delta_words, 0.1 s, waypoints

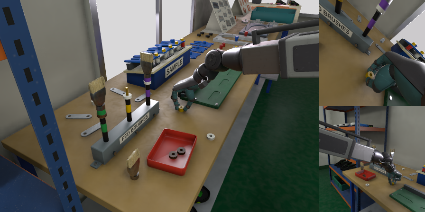R 84 464 733, 0 100 -1, -87 0 49, 15, tips 15 34 121, 23 63 123, 6 64 122, -9 30 73, -16 31 63. Camera 480, 0 53 85, 100 0 0

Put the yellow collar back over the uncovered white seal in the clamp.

R right 0 tipaway 0 close 15t501509497i499496499m500495498r500499496l500499496
